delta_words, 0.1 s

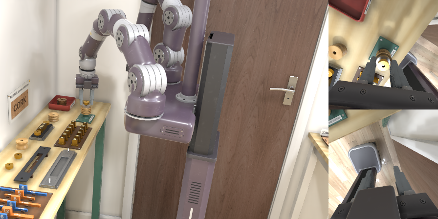R -71 568 1608, 0 100 1, 23 -1 97, 50. L -276 624 1516, 0 100 1, 97 0 26, 35. Base. Camera 1529, 5 38 92, 99 -12 0

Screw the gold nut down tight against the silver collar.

R right 0 L up 1 ccw 2 B500500500
